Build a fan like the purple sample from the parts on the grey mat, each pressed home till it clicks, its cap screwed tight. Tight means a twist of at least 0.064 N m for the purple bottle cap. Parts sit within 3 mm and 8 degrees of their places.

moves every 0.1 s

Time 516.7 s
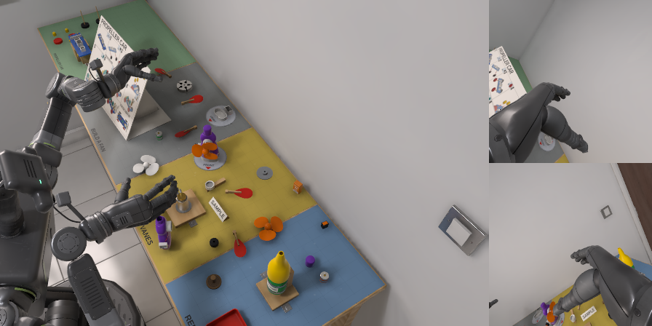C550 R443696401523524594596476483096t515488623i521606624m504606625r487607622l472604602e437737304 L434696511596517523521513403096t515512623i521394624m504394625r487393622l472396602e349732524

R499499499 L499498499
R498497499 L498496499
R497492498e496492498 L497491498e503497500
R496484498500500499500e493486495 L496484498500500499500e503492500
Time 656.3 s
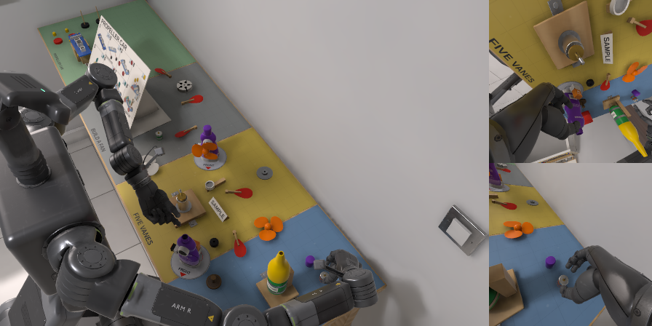C550 R559777382471595511537500593036t515521625i524572625m506572625r490541566l479539560e496719323 L451759416573507432509400500017t515476625i515430626m506457574r490460566l479461559e384714514

R497514501
R498509501
R498504501
hold
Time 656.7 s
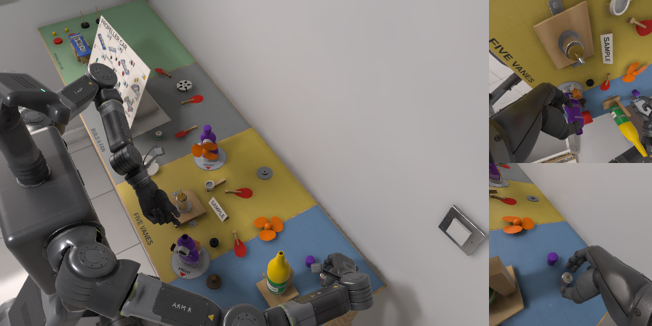C550 R558783382471595511537500593036t515521625i524572625m506572625r490541566l479539560e496721324 L451759416573507432509400500017t515476625i515430626m506457574r490460566l479461559e384714514

hold
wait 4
Rt500506500i500495500m500495500
hold
Rt500506500i500495500m500495500
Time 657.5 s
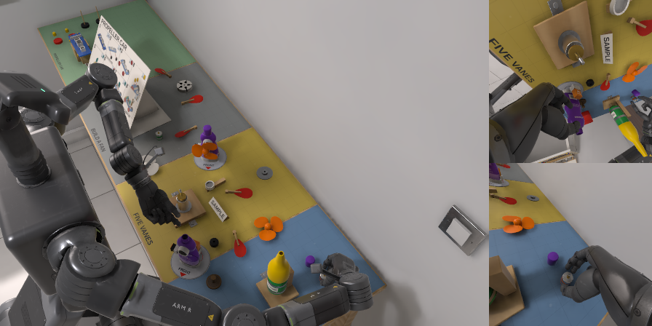C550 R558783382471595511537500593028t515525625i524569625m506568625r490541566l479539560e496721324 L451759416573507432509400500017t515476625i515430626m506457574r490460566l479461559e384714514

Rt500505500i500495500m500495500
Rt500505500i500495500m500495500
Rt500505500i500495500m500495500
Rt500500499i500494500m500499500
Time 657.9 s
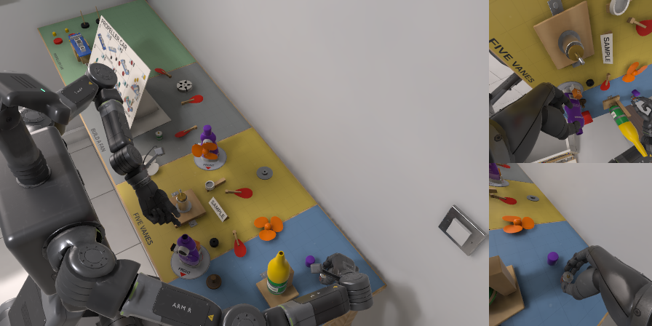C550 R558783382471595511537500593020t515529625i524564626m506564626r490541566l479539560e496721324 L451759416573507432509400500017t515476625i515430626m506457574r490460566l479461559e384714514

Rt500507498i499497499m500497499r500500499
Rt501514496i499495498m500494497r500500497l500500498
Rt502518495i499495498m499493497
R499497500t501513496i499495498m499495497r500500497l501500497
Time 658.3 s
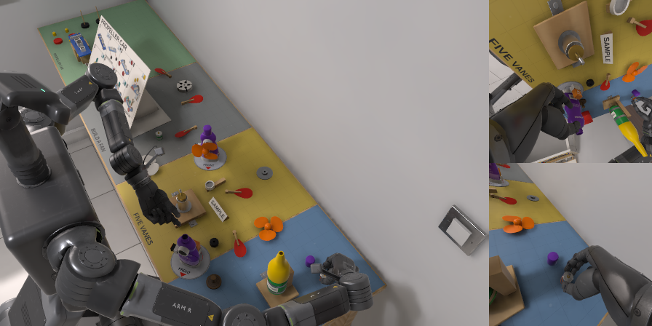C550 R558783382471595511537500593017t515530624i524563625m506563625r490541564l479539558e496721324 L451759416573507432509400500017t515476625i515430626m506457574r490460566l479461559e384714514

R499494500r500500497
R499487500i499494498m500494497r500500497l501501497
R499478500501499500500r500500497
R499472500
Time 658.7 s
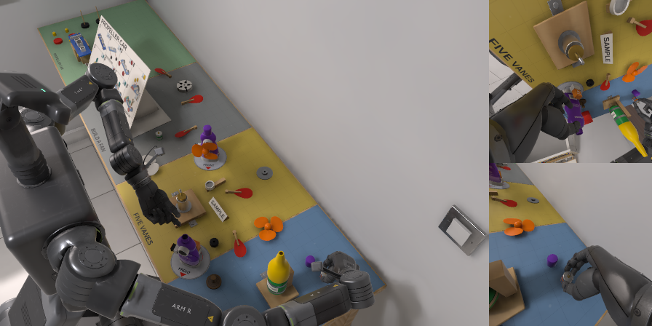C550 R558780382471595511537500593017t515531624i524563625m506563625r490541560l480540555e496720323 L451759416573507432509400500017t515476625i515430626m506457574r490460566l479461559e384714514

R499473500m500494498r500501497l500500498
R498480500
Rt501513496r499501498l500500498
Rm500493498r499501498l500501499
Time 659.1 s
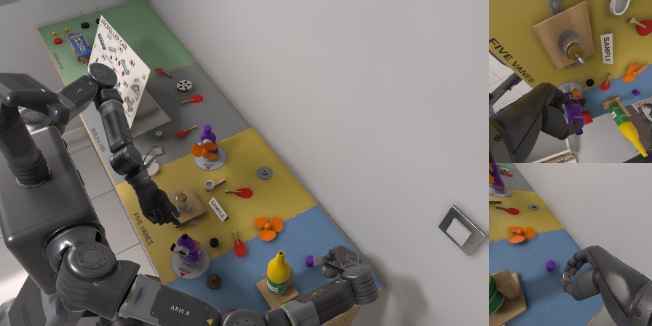C550 R558772382471595512536499593017t515531624i524563625m506564625r491541558l479540553e496717320 L451759416573507432509400500017t515476625i515430626m506457574r490460566l479461559e384714514

Rl500501499
Rr500501499
hold
Ri499493498r500501499l500501499
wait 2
R499498501 Lt500501500i500498500m500499501
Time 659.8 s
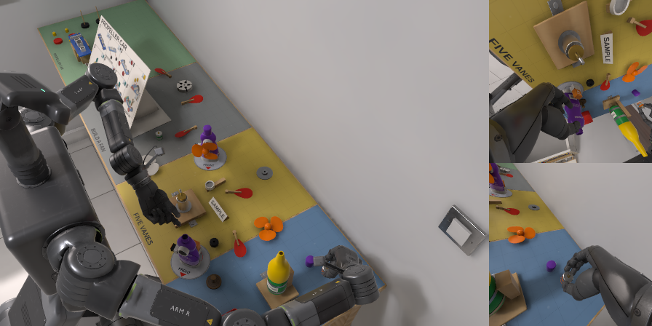C550 R558772382471595512536499593017t515531624i524563625m506564625r490543556l478542551e496717320 L451759416573507432509400500017t515476625i515430626m506457574r490460566l479461559e384714514

Lt500509502i501489502m500499512
Lt500521502i502478502m499486534
Lt500530499i505474499m498456547
Lt500527497i507477497m499443536
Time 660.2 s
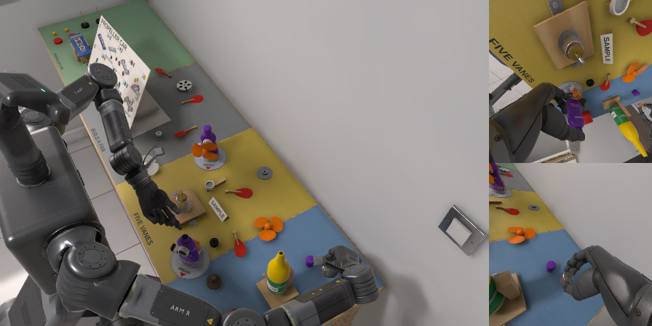C550 R558772382471595512536499593017t515531624i524563625m506564625r490543556l478542551e497717320 L451759416573507432509400500068t515501626i519405627m504430620r490460566l479461559e384714514

Li506487497m502457514
Lt500507498m502476501
Rt502514496m499492497
hold
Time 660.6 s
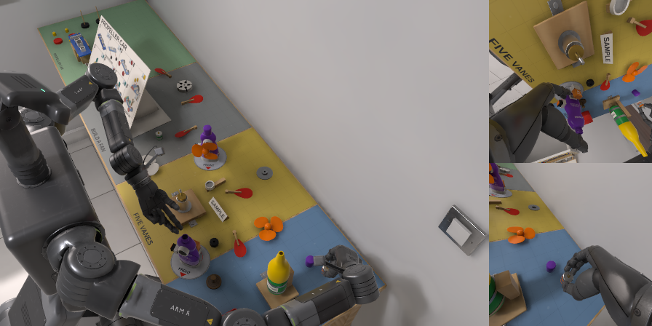C550 R558772382471595512536499593017t515531624i524563625m506563625r490543556l478542551e497717320 L451759416573507432509400500096t515512623i523395624m506395625r490460566l479461559e384714514

hold
R498487499502502501500 L504501502499496504500t500497501i500503501m500502500
R497475497505505503500 L510503505497492508500t500492503i500506502m500505501r500500499l500500499
R496458494509508506500 L517504507494486514500t500496501i500506501m500505500r500500501l500500501
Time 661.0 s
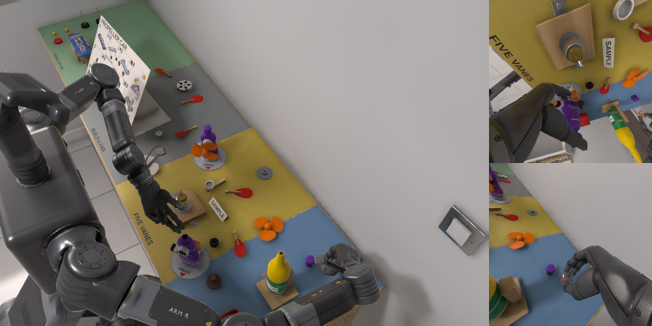C550 R557768382470594515539497592017t515531624i524563625m506563625r490543556l478542551e496716318 L453760416575509435513401502096t515509624i523397625m506396625r490460565l479461559e386714513

R493448491511510508500 L520505508493482519500t500494500i500507500m500507500l500500501
R490441488513510508500 L521503508492479521500t500491500i500509500m500511500
R486442486513510508500 L520502507492478521500t500489500i500510499m500512500
R482443484513510509500t501516495i498492497m500492496 L518499507492478521500t500489500i500510500m500512500
